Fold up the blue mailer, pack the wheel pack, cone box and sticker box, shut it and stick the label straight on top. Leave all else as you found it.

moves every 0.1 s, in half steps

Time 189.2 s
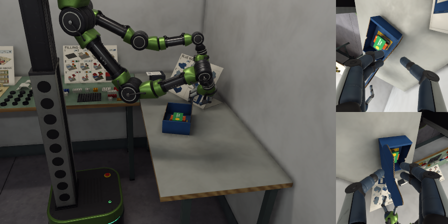C528 R544646554470580551405468495033t500474646i512525647m488525646e464625538 L553644638476590464588536531034t500526645i512475647m488475647e464593654

hold
L497498503
L495496504
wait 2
L494498502
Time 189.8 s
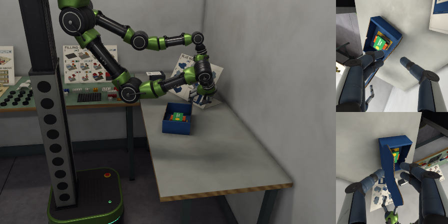C528 R544646554470580552405468496033t500474646i512525647m488525646e464625538 L553644639476590464588536531034t500526645i512475647m488475647e464593654

hold
hold
R491516515499500498500 L489520494499500498500
R483536528 L483542485500500496500
R475552540499500496500 L476562477
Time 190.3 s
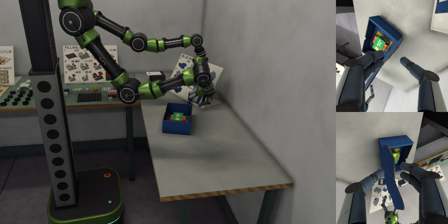C528 R543649556471581551405468496033t500474646i512525647m488525646e462626538 L552648637477591464589535531034t500526645i512475647m488475647e462596653

R475552540t500505500i500496500m500496500 L476560477500500496500t500496500i500506499m500505499
R481534527i500495500m500495500 L481542484499500496500t500495500m500506499
R489518515t500506500i500495500 Lt500495500i500506500m500506500
Rt500506500i500495500m500495500 L495504498t500495500i500505500m500505500
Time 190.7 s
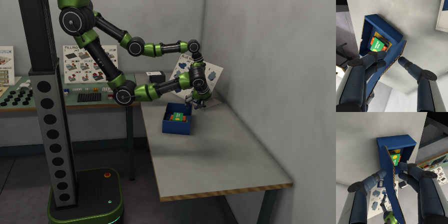C528 R540655561472581551405470496023t500480646i512521647m488520646e457630541 L549655634479591464589533530023t500521645i512481647m488481647e458602652

Rt500506500i500495500m500495500 Lt500495500i500505500m500505500
Rt500506500i500495500m500495500 Lt500495500i500505500m500505500
Rt500506500i500495500m500495500 Lt500495500i500505500m500505500
Rt500506500i500495500m500495500 Lt500495500i500505500m500505500
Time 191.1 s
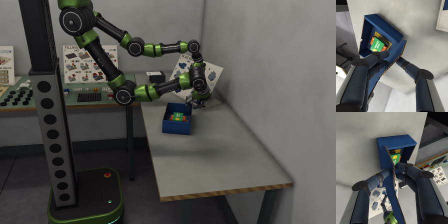C528 R540655561472581551405469496010t500487646i512515647m488514647e457630541 L549655634479591464589533530012t500515646i512486647m488486647e458602652

Rt500506500i500495500m500495500 Lt500495500i500505500m500505500
Rt500506500i500495500m500495500 Lt500499500i500505500m500501500
Rt500500499i500495500m500495500 Li500505500
Ri500495500m500495500 Lt500501500i500505500m500500499
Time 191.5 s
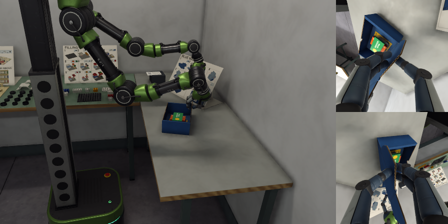C528 R540655561472581551405470496002t500491646i512510647m488510647e457630541 L549655634479591464589533530008t500514646i512492647m488486647e458602652

Rt500506498i500497499m500497499 Lt500494498i500503499m500506498
Rt500517493i500492496m500492496 Lt500485493i500508495m500513495
Rt500524487i500486492m500486492 Lt500477488i500514492m500519492
Rt500524486i500483491m500483491 Lt500479488i500514492m500521490
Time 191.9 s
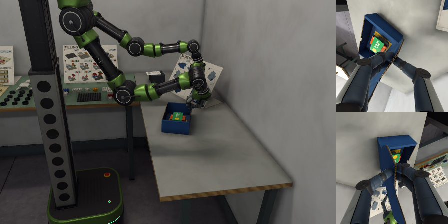C528 R540656561472581551405470496000t500495644i512509646m488509646e457630541 L549655634479591464589533530000t500508643i512497644m488488647e458603652

Rt500522488i500482491m500482491 Lt500481490
Rt500521488
Lt500482491
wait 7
R496496501500504500500 L496498501500498500500
R488496503500524500500 L490498502500494500500
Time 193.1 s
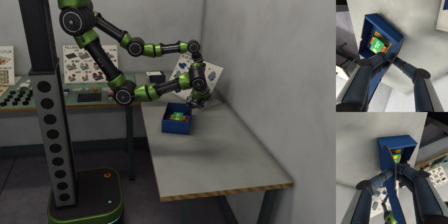C528 R540655561472581551405470497000t500495644i512509646m488509646e456630541 L549655634479591464589533530000t500508643i512497644m488488646e458603652

R481496506500548500500 L483498500500492500500
R473498509500564500500 L476498499500488500500
R470496512499570498500t500520489i500482491m500481490 L473496496500488500500
R471498514499572498500 L472498494500488500500
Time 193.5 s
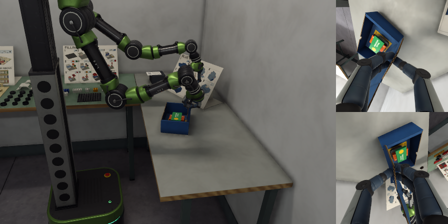C528 R537655562493582557410470531000t500495644i512508646m488509646e446636543 L546655634482591463587532536000t500508644i512497644m488489646e455607652

R472498516500574500500 L474498493500486500500
R476498520502572499500 L476500488500470500500
R480498525502572499500 L476500484499450503500
R481498529502570499500 L477500481498436501500
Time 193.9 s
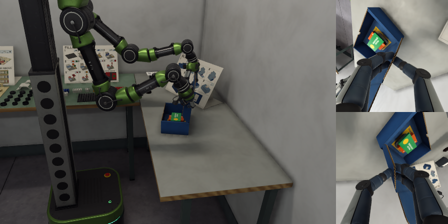C528 R534655564518582555431471567000t500494644i512508646m488508646e434640546 L543655633489591460578533553000t500509644i512497644m488490646e450613651

R482498531501570502500 L477498479498430501500t500482491i500514493m500517493
R482498531501570502500 L478498479500430500500
R484498530502570499500 L478498479500430500500
R489500530501570497500 L482500477500430500500
